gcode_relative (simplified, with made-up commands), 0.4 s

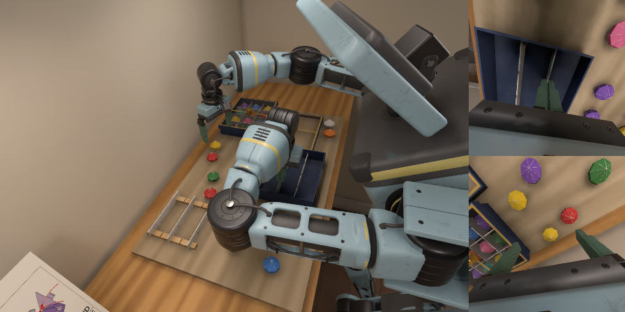R 659 -129 95, 0 0 -100, 33 94 0, 110. L 393 -12 51, 1 -1 -100, 100 1 1, 2. Base. Camera 231 608 693, 34 -68 -65, -92 -38 -9

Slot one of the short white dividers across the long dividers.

T2 G91 G1 X-0.2 Y0.2 Z0.3 A0.0 B0.0 C0.0 S29.8
